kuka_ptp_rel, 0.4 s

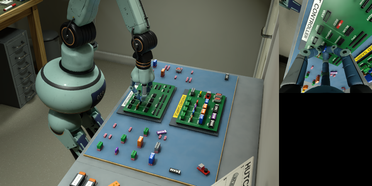R joints 18 11 131 4 32 -22, 311 -110 924, -3 0 -100, 100 1 -3, 5, tips 0 -12 147, 8 6 145, -8 5 145. Torso joints 269. Base. Camera 677 -1129 1684, -29 78 -56, 94 35 1

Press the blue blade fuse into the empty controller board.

PTP_REL {A1 0.12, A2 0.94, A3 0.37, A4 0.17, A5 -1.29, A6 -0.31}
GRIP(0.0)
